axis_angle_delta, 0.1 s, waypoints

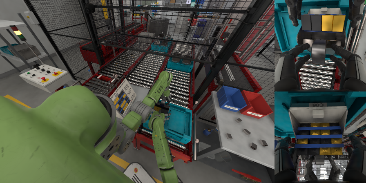R 532 203 201, 73 26 -63, -33 94 0, 126, tips 18 -85 141, 18 84 141, -18 84 141, -18 -84 141. L 614 231 250, 1 -14 -99, -33 94 -14, 57, tips 19 37 146, 18 -37 146, -18 -37 147, -18 37 147. Base. Head 43 46. Camera 94 57 893, 51 47 -72, 68 -73 0

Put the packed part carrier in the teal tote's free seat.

right position: 1.2 0.3 -0.1; rotation: 0.71 -0.26 0.66 0.2; thumb: 0.0 0.0 0.0; index: 0.0 0.0 0.0; middle: 0.0 0.0 0.0; ring: 0.0 0.0 0.0
left position: -0.1 0.0 0.1; gripper: 5.8; thumb: 0.0 0.0 0.0; index: 0.0 -0.1 0.0; ring: 0.0 0.0 0.0
base: 0.0 0.0 0.0
head: -0.2 0.0
